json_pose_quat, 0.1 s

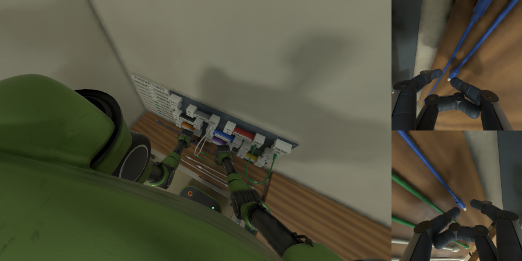R 461 -39 794, 36 -43 -83, 74 -41 53, 0, tips 0 -2 142, 12 33 147, -12 -21 98. L 466 345 792, 43 41 -80, -71 -40 -58, 0, tips 0 -2 139, 12 -35 147, -12 21 98. Base. Camera 93 34 1795, 43 24 -87, 49 -87 0
{"right": {"position": [0.461, -0.039, 0.794], "rotation": [0.287, 0.839, 0.459, 0.059], "gripper": 0.000, "thumb": [0.000, -0.002, 0.142], "index": [0.012, 0.033, 0.147], "middle": [-0.012, -0.021, 0.098]}, "left": {"position": [0.466, 0.345, 0.792], "rotation": [0.298, -0.830, 0.461, -0.095], "gripper": 0.000, "thumb": [0.000, -0.002, 0.139], "index": [0.012, -0.035, 0.147], "middle": [-0.012, 0.021, 0.098]}, "base": [0.000, 0.000, 0.000]}

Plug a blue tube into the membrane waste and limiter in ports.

{"right": {"position": [0.466, -0.039, 0.790], "middle": [-0.012, -0.022, 0.098]}, "left": {"position": [0.470, 0.345, 0.789], "rotation": [0.298, -0.830, 0.461, -0.096], "thumb": [0.000, -0.004, 0.138], "index": [0.012, -0.035, 0.146], "middle": [-0.012, 0.022, 0.098]}}
